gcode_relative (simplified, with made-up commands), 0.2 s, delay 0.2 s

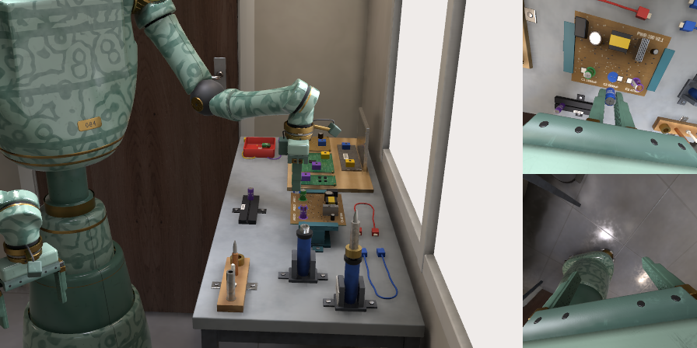R 318 -261 798, 0 0 -100, 0 -100 0, 110. L 474 343 933, -2 0 -100, 66 -75 -1, 17. Base. Camera 1349 -665 1501, -65 66 -38, 71 70 0

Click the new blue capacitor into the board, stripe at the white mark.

T2 G91 G1 X-0.1 Y0.4 Z-1.7 A0.0 B0.0 C0.0 S0.0
